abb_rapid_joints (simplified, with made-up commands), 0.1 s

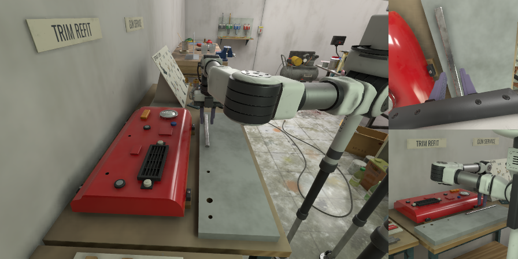R joints -32 95 91 116 86 87 3, 640 -191 904, 0 0 -100, -100 -6 0, 30. Torso joints 634. Base. Camera 643 512 1275, 6 -86 -51, -100 -8 3
MoveAbsJ [-32.1,94.9,91.2,115.5,86.1,87.1,3.4], v10, fine, tool0;
g_MoveTo 30.0;
Set_torso [634.4];
Set_base [0.0,0.0,0.0];

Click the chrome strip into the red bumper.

MoveAbsJ [-32.1,94.6,91.6,115.6,86.5,86.8,3.4], v20, fine, tool0;
Set_base [0.1,0.0,0.0];
